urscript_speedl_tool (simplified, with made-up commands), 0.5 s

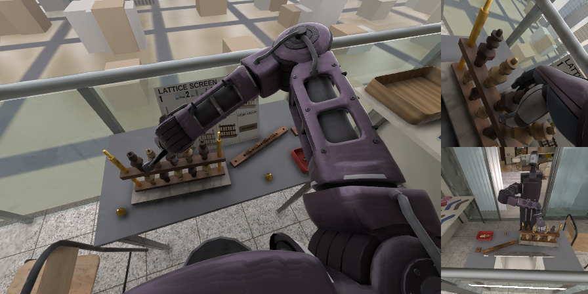R -157 424 270, 3 100 0, -67 2 74, 48, tips 13 10 104, 18 72 106, 3 69 105, -10 64 102, -23 62 92. Base. Head -15 54. Camera 624, 0 81 58, 100 0 0

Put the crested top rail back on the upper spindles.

speedl(in_tool([-0.017, 0.000, -0.111, 0.01, -0.01, -0.01]), a=5)
rq_move(104)
set_thumb([0.000, 0.000, 0.000])
set_index([0.000, 0.000, 0.000])
set_middle([0.000, 0.000, 0.000])
set_ring([0.000, 0.000, 0.000])
set_little([0.000, 0.000, 0.000])
set_base([0.000, 0.000, 0.000])
set_head([0.00, 0.00])
